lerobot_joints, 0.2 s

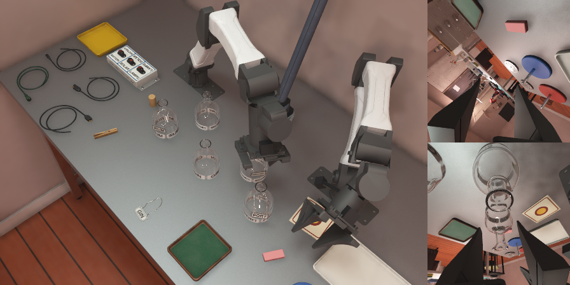R joints 69 33 60 66 94 10, 228 127 926, 19 30 -93, -85 52 0, 60. L joints -33 -51 150 28 61 18, 292 340 930, 85 -2 -53, -31 79 -53, 60. Camera 729 522 1819, -41 -46 -79, -74 67 0
{"right_j1.pos": 69.0, "right_j2.pos": 33.3, "right_j3.pos": 60.3, "right_j4.pos": 65.8, "right_j5.pos": 93.8, "right_j6.pos": 9.8, "right_grip.pos": 80, "left_j1.pos": -33.4, "left_j2.pos": -50.5, "left_j3.pos": 149.6, "left_j4.pos": 28.0, "left_j5.pos": 61.2, "left_j6.pos": 18.5, "left_grip.pos": 80}

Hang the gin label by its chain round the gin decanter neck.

{"right_j1.pos": 64.2, "right_j2.pos": 33.4, "right_j3.pos": 57.2, "right_j4.pos": 68.5, "right_j5.pos": 93.7, "right_j6.pos": 9.3, "right_grip.pos": 80, "left_j1.pos": -24.1, "left_j2.pos": -37.6, "left_j3.pos": 136.9, "left_j4.pos": 32.1, "left_j5.pos": 67.0, "left_j6.pos": 19.6, "left_grip.pos": 80}
